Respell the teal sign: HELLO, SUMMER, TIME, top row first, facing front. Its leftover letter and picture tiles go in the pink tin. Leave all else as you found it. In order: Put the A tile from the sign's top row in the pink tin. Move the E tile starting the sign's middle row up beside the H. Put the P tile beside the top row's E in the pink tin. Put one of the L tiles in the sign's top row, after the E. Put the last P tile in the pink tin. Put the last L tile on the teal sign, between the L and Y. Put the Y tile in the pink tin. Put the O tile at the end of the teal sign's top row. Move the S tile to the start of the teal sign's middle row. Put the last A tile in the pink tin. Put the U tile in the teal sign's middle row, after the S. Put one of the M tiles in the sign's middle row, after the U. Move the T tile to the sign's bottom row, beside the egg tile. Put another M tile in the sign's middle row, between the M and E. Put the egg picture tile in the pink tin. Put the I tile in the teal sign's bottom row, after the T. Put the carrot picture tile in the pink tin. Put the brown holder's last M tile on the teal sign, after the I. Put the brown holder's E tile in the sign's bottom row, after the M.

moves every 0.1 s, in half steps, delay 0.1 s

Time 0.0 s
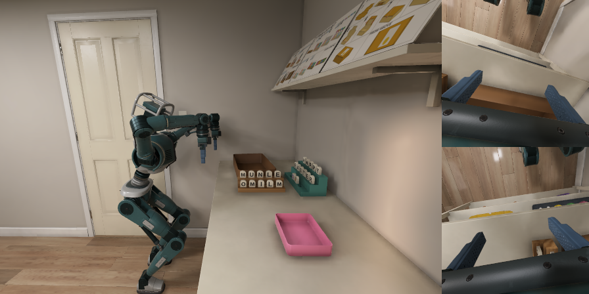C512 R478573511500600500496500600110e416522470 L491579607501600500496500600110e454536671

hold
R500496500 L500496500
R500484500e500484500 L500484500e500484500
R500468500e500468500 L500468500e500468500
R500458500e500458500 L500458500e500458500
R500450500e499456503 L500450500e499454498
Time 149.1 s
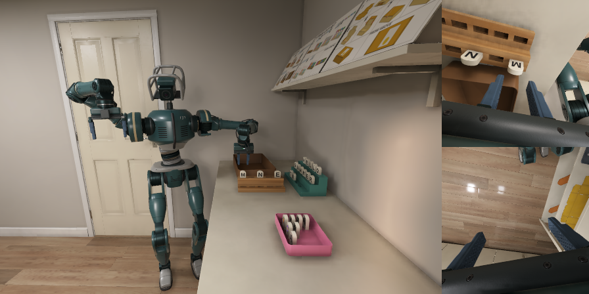C512 R379533468500600500594500534110e321482515 L534589536501596528400500506041e555540593

L501558515499498498500
L502550513
L501540511
L502526508
L500514504
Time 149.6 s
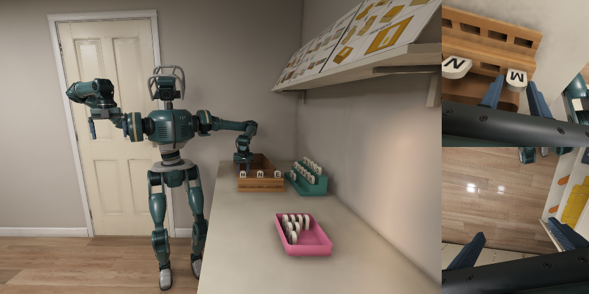C512 R379533468500600500594500534110e321482515 L535604540502596527400501505041e554542596

L501506502
L500504500500500500484
hold
L500500500
hold
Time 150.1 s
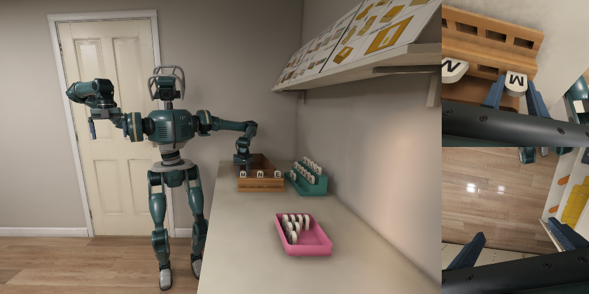C512 R379533468500600500594500534110e321482515 L535606540502596527400501505036e554542596

L500498500
L500490500
L500480500
L500466500
L504454500500502500500
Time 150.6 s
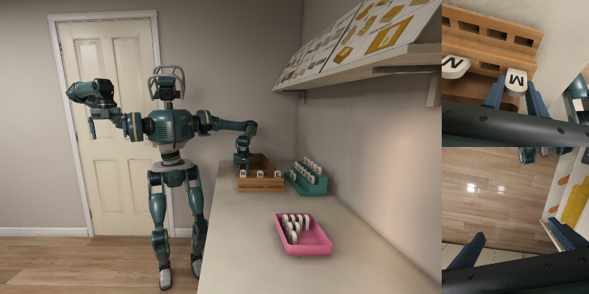C512 R379533468500600500594500534110e321482515 L535603541502596527400501505035e554542597

L524448504500512500500
L549448505500522500500
L574452505500534500500
L592456505500546500500
L608464506502556499500
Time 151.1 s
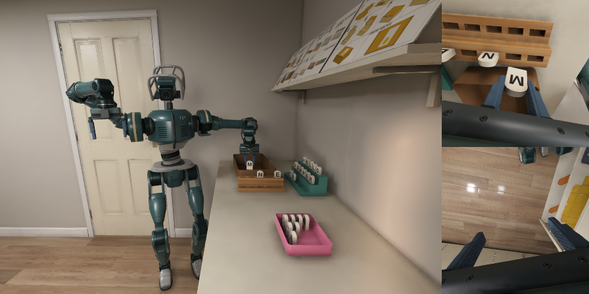C512 R379533468500600500594500534110e321482515 L548589541508596526404501526035e554537600

L618472504502562499500
L624486503500562500500
L628498501499564498500
L627514499499564498500
L623528495499564498500
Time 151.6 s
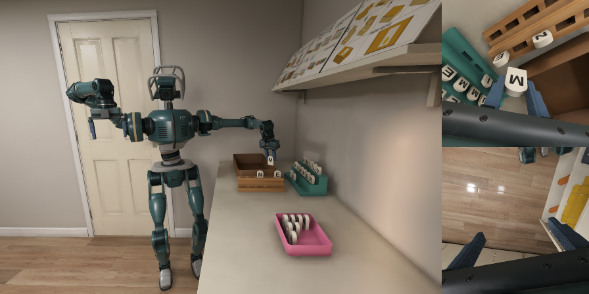C512 R379533468500600500594500534110e321482515 L581585542520596518434500575035e554535605

L614544492499564498500
L606556492498562496500
L591566490498558496500
L577572493499552498500
L561570496499542498500e501516475
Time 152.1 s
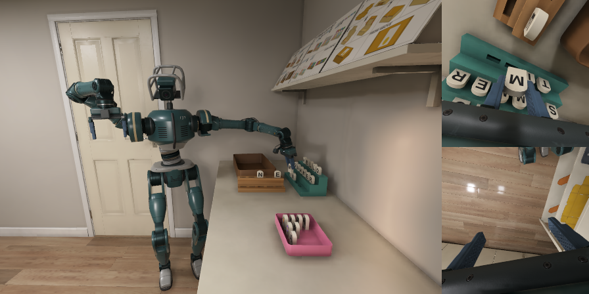C512 R379533468500600500594500534110e321482515 L610598540527596504485500599035e554538601

L545562500499530498500
L523546502499516498500
L504532500
L497516499
hold
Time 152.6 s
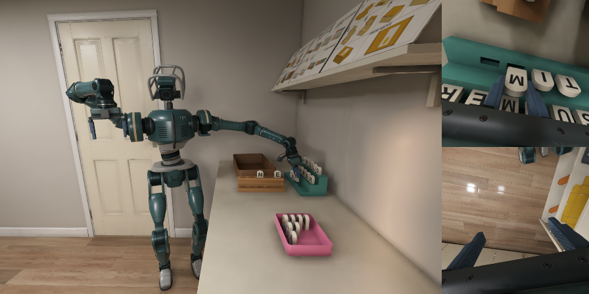C512 R379533468500600500594500534110e321482515 L618611540528596498504501600035e554542595

hold
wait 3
L501500497
L500500496
hold
hold
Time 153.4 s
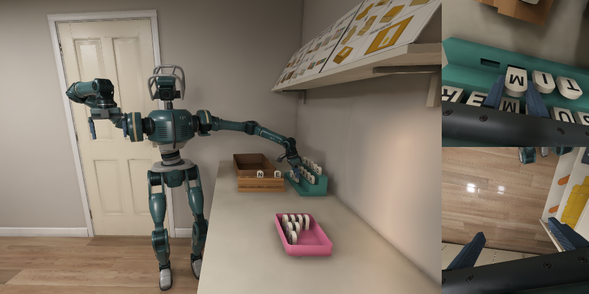C512 R379533468500600500594500534110e321482515 L618611539528596498504501600035e554542595

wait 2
L500502500
L500506500
L500510500
L500512500
L501510502
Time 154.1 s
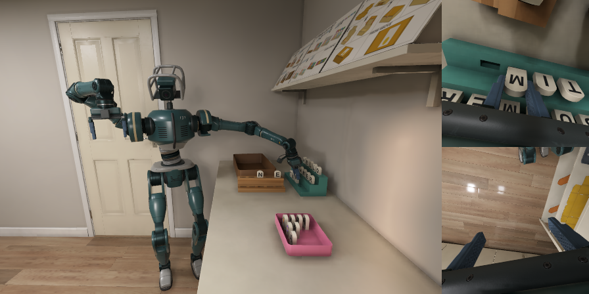C512 R379533468500600500594500534110e321482515 L618613539528596498504501600035e554543594

L501510502
L498512501
L498512501
L500508500
hold
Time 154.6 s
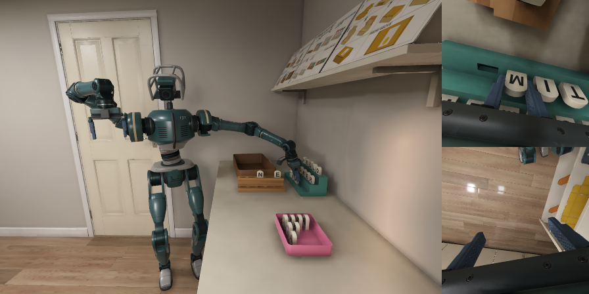C512 R379533468500600500594500534110e321482515 L618616539528596498504501600035e554544594

hold
L500500500502500499510
L500500500500500500506
hold
hold
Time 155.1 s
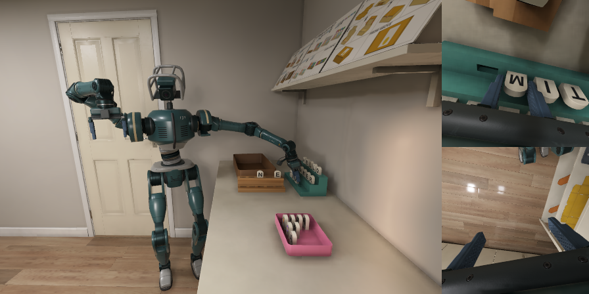C512 R379533468500600500594500534110e321482515 L618616539528596498504501600041e554544594

hold
L497492499
L494482501
L491468500
L489456501
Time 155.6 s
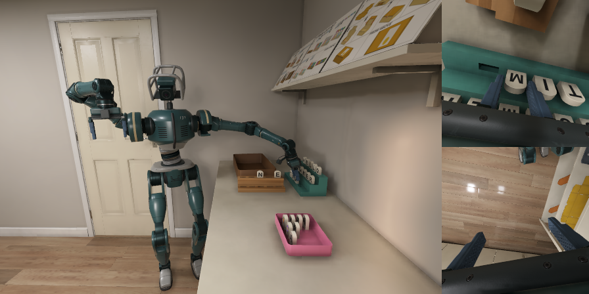C512 R379533468500600500594500534110e321482515 L617613539528596498504501600041e554543595

L482452500500494500500
L479454497502482499500
L473462495502470499500
L470466495502458499500
L468470494504448498500
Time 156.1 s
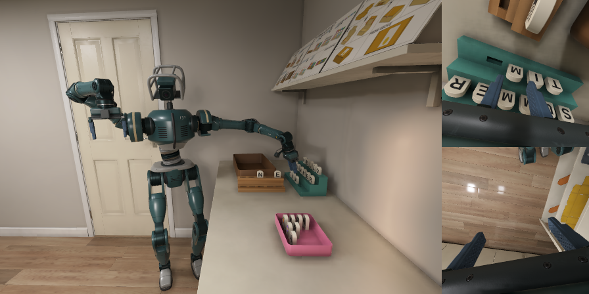C512 R379533468500600500594500534110e321482515 L611601539529596504486500599041e554539599

L464474491503442496500
L462478492503438496500
L460482491504438498500
L460486491504436498500
L460490491504436496500
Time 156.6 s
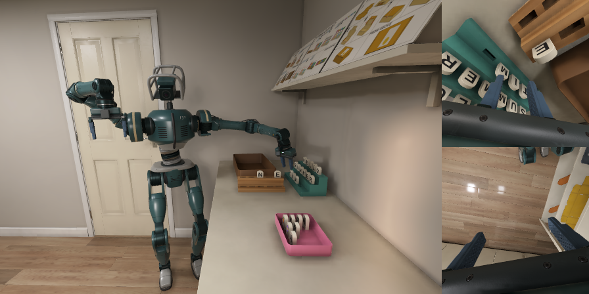C512 R379533468500600500594500534110e321482515 L600595537524595522435499576041e555540593

L462494490504438496500
L462500490504438498500
L465504493504440498500
L470506493503446496500
L474508493503456496500
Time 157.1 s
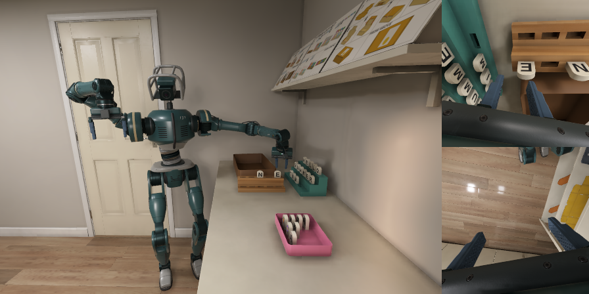C512 R379533468500600500594500534110e321482515 L590594535510593535404500527041e554543584

L479510495502468499500
L487508497500480500500
hold
hold
L500504500
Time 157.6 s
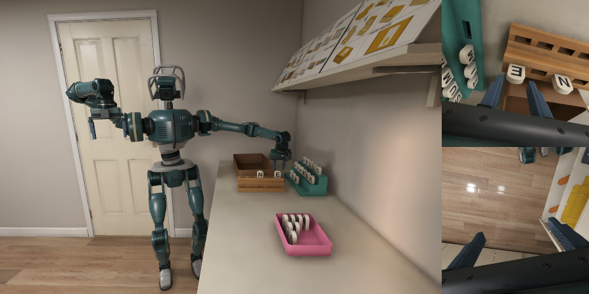C512 R379533468500600500594500534110e321482515 L587596534503593537400501505041e554544581

L501518506
L500532513
L499536516
L501534515
L501526511
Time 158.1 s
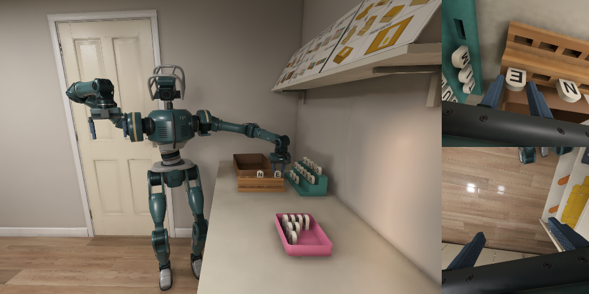C512 R379533468500600500594500534110e321482515 L587603536503593537400501506041e554546583

L501516506
hold
L500502500500500500484
hold
hold
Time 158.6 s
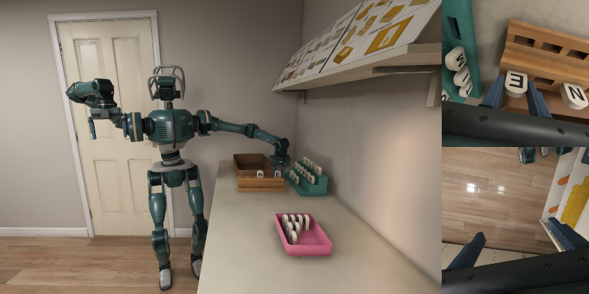C512 R379533468500600500594500534110e321482515 L587606538503593537400501506036e554546584

hold
hold
L500492500
L500480500
L500464500
L502456499501502502500
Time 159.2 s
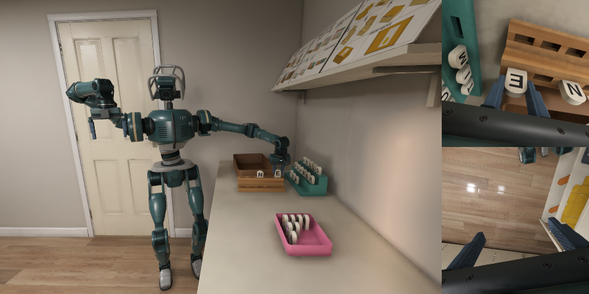C512 R379533468500600500594500534110e321482515 L587603537503593537400501506035e554546585

L509462496501510502500
L516472492500520500500
L525482488500534500500
L533490486500546500500
L538498483500556500500
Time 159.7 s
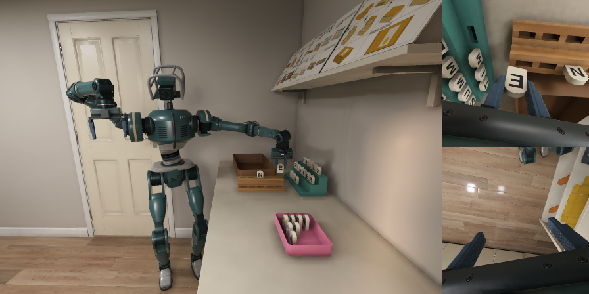C512 R379533468500600500594500534110e321482515 L591594535510593536403500526035e554543583

L541506479499560498500
L543512479499562498500
L545514478500564500500
L546518479500564500500
L544522480500562500500
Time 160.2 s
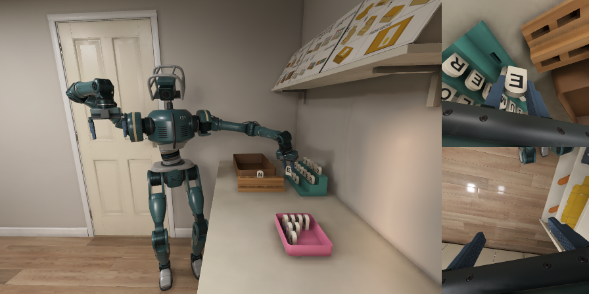C512 R379533468500600500594500534110e321482515 L603597529528593525434500575035e554543583

L543526483500562500500
L540526487500562500500
L536526491499558498500
L531528496497550499500
L526528503498540501500
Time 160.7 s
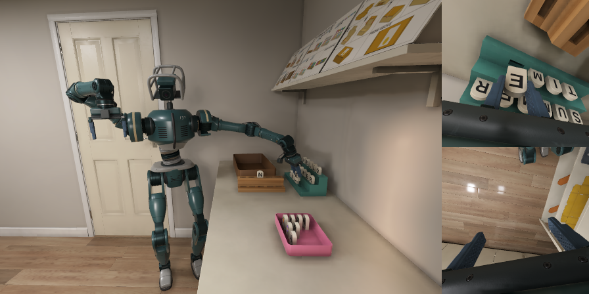C512 R379533468500600500594500534110e321482515 L614604525537593506486500599035e554544585

L518526504500528500500
L509526504500514500500
L503524501500504500500
L500514500
hold
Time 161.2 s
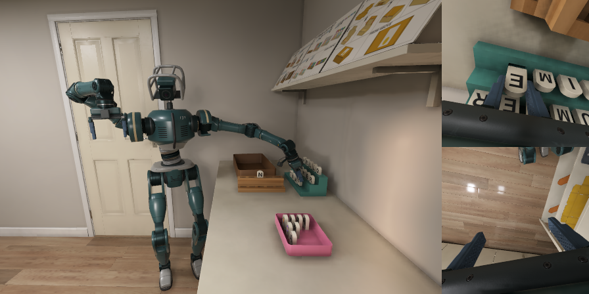C512 R379533468500600500594500534110e321482515 L617611526537593499503500600035e554546586

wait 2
L500502500
L500504500
L500508500
L500512500
L498512501
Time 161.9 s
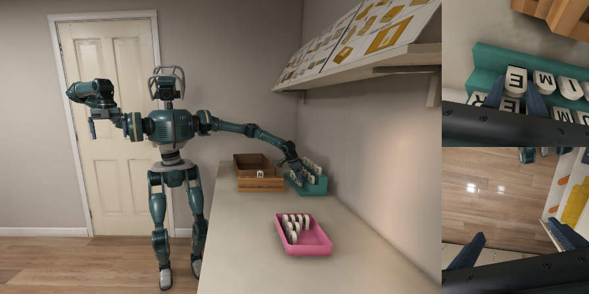C512 R379533468500600500594500534110e321482515 L617612526538593499503500600035e554546586

L498512501
L500512500
L500512500
L500508500
L500504500
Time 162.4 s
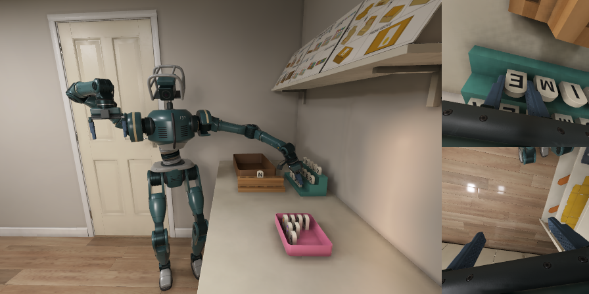C512 R379533468500600500594500534110e321482515 L617616526538593499503500600035e553547585

hold
hold
L500500500500500500510
L500500500500500500506
hold
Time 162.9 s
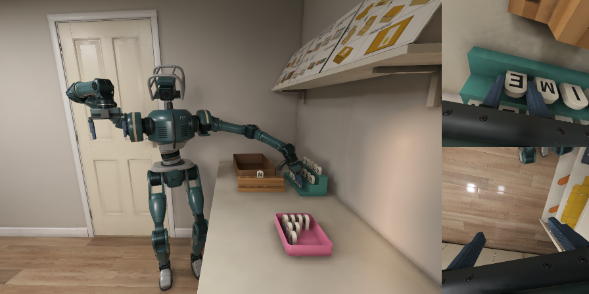C512 R379533468500600500594500534110e321482515 L617616526538593499503500600042e553548585

hold
L498498501
L496490500
L492480502
L487466500
L482454500
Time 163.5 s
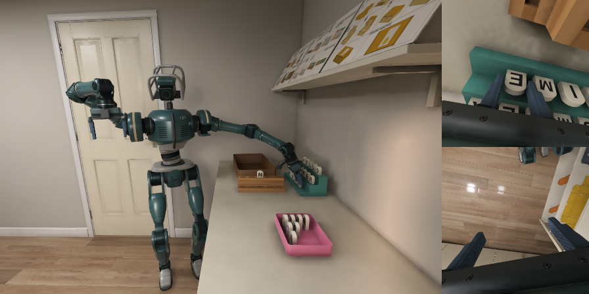C512 R379533468500600500594500534110e321482515 L616614526538593499503500600041e554547587

L476442505
L471434514500500500540
L468430521500500500540
L465428524501500502540
L466430526501500502540
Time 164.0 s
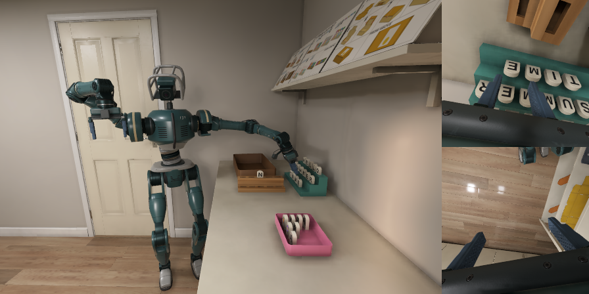C512 R379533468500600500594500534110e321482515 L609598529538592499503500600051e555540596

L467436528500500500540
L471446523
L478456518
L487476511
hold
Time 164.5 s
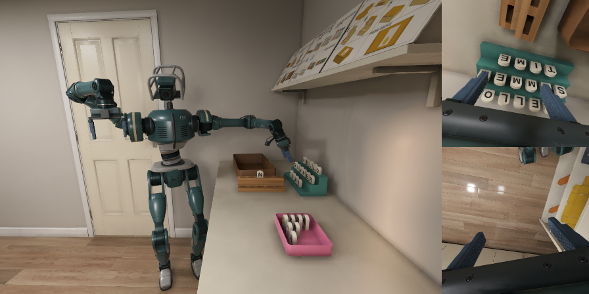C512 R379533468500600500594500534110e321482515 L601581536538592498503500600096e553534607

L500500500
hold
hold
hold
hold
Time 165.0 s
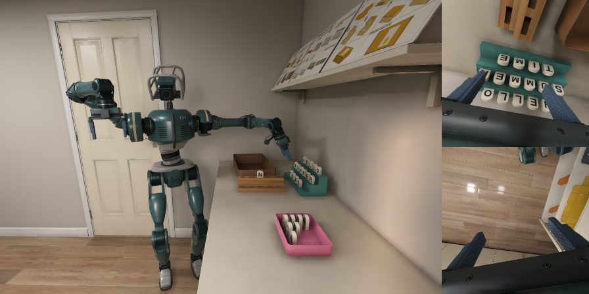C512 R379533468500600500594500534110e321482515 L600580536538593499503500600100e553533607

hold
hold
hold
hold
hold
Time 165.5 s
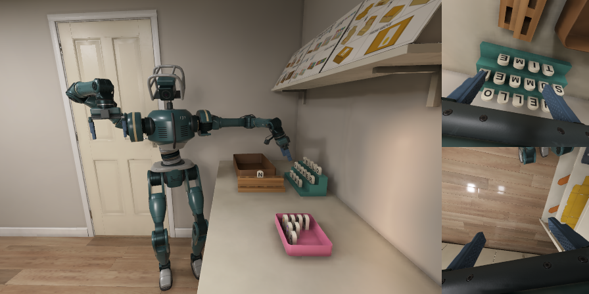C512 R379533468500600500594500534110e321482515 L600580536538593499503500600100e553533607

done
